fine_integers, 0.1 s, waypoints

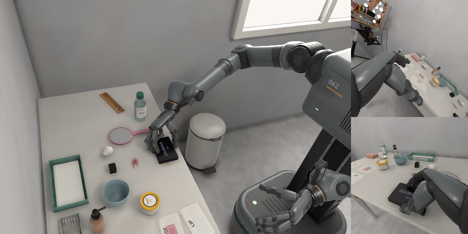R 583 -302 20, 10 63 -77, 99 -8 6, 62, tips 17 7 124, 27 80 125, 6 91 125, -13 40 59. L 480 75 108, 65 -69 -32, -73 -69 0, 96, tips 17 13 122, 29 -106 124, 6 -107 125, -18 -107 121. Camera 971 306 838, -42 -61 -68, -86 50 8
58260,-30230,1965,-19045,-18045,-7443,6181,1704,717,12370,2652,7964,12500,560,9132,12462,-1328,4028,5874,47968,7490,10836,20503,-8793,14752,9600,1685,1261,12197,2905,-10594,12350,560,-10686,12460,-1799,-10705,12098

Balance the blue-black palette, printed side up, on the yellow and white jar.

58542,-29904,3318,-19038,-18043,-7414,4712,1707,2103,12338,2709,8019,12456,560,7654,12347,-1322,4026,5857,48023,7485,10853,20503,-8792,14753,9600,1683,1261,12197,2905,-10594,12350,560,-10686,12460,-1800,-10704,12098
